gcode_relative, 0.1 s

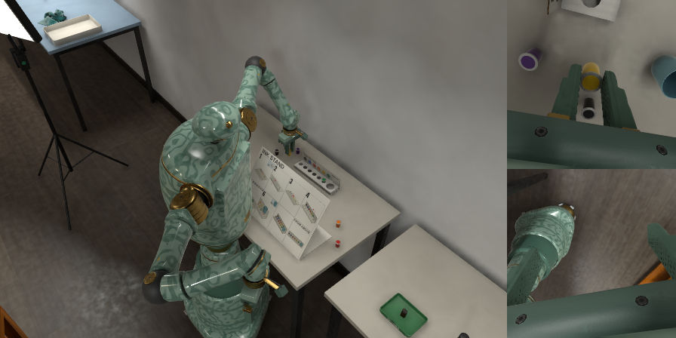R 352 -449 371, 0 0 -100, 0 -100 0, 110. L 167 537 74, 1 1 -100, -52 -85 -1, 22. Base. Camera 601 -1051 1541, -27 67 -70, 94 34 -3

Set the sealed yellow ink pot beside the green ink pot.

T2 G91 G1 X18.4 Y-11.0 Z3.0 A0.5 B-0.3 C0.0 S17.2
